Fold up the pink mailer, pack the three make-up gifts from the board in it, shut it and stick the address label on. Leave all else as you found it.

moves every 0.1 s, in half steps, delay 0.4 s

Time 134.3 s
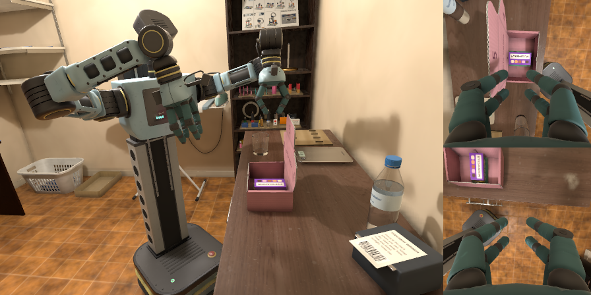C521 R483546400524597499497500400028t518478631i519522631m481522631r481478631e396519402 L542547454499597475400500506028t519522631i519478631m481478631r481521631e546519539

B511449575
B512447579
B512447580
R498500501 B512447579
B512449577
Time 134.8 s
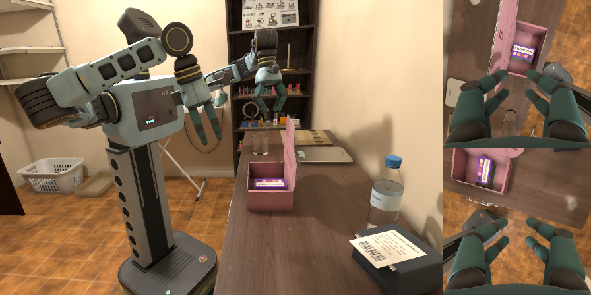C521 R497546397524597505521500402028t518478631i519522631m481522631r481478631e413519379 L541547463505597476402500482028t519522631i519478631m481478631r481522631e525519547

B511451573
B510456566
B508461559
B507467550
B505473540
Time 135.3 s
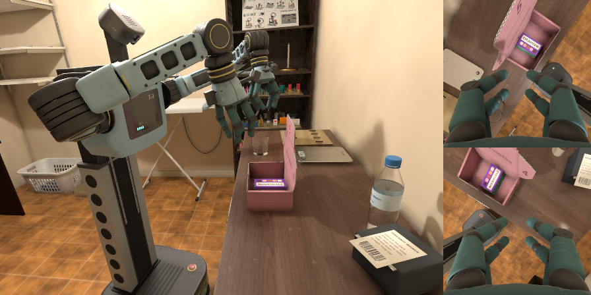C521 R514546398522597512548500412028t518478631i519522631m481522631r481478631e439519358 L538547474511597478411500455028t519522631i519478631m481478631r481522631e499519551

B503481528
B501489516
hold
hold
hold
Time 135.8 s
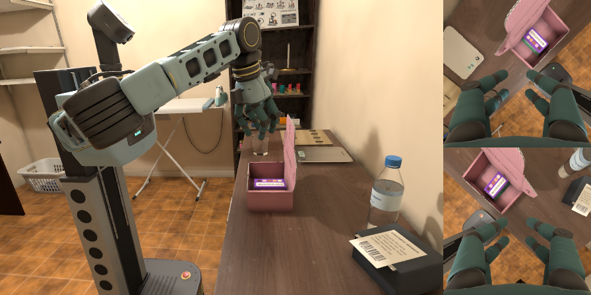C521 R525547401519597515562500422028t518478631i519522631m481522631r481478631e457519349 L535547480515597481420500440028t519522631i519478631m481478631r481522631e484519549

hold
hold
hold
hold
hold
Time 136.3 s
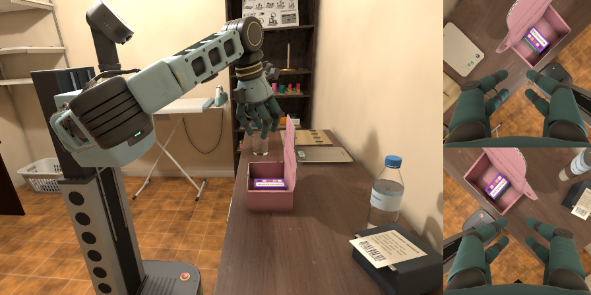C521 R525546402519597515563500422028t518478631i519522631m481522631r481478631e458519348 L535547481515597480420500440028t519522631i519478631m481478631r481522631e483519549

R522496533499484490500 L521518500493522498500
R547492567497468482500 L546536499487546498500i500501500
R568490594494454475500 L565554499482564497500
R576488607494448473500 L573560501480570496500t500499500m500502500r500498500
R576486609495446470500 L575560500480572496500m500501500r500499500
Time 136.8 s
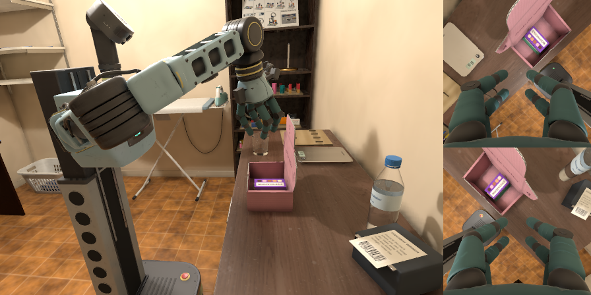C521 R525546402519597515563500422028t518478631i519522631m481522631r481478631e458519348 L535547481515597480420500440028t519522631i519478631m481478631r481522631e483519549

R574486607497446468500t500501500i500499500m500499500 L572560497481570493500i500501500
R573486605497446468500 L564564491481566493500t500496499i500506498m500506498r500494498
R573488605497448468500 L554570486484556494500t500497500i500503500m500503500r500497500
R576488607497448468500 L535578477489538497500t500494498i500508497m500509497r500491497
R577490602495448470500 L516580468495520497500t500497501i500502501m500503501r500497501
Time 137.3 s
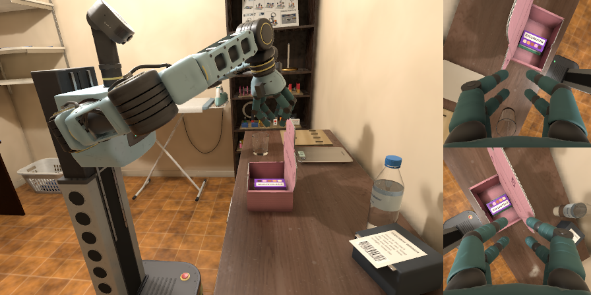C521 R539544420529594520583486446028t518478631i519522631m481522631r481478631e467518360 L548557480504593464402496480026t519521631i519479631m481479631r481521631e487526546

R580506580496458474500 L500574466t500496499i500506498m500506498r500494498
R579524556499470482500 L495560470t500490496i500516494m500515494r500485494
R559528528500484487500 L494540479t500496500i500502501m500503501r500497501
Li500500502
R513506500 Lt500505502i500494503m500495502r500505502
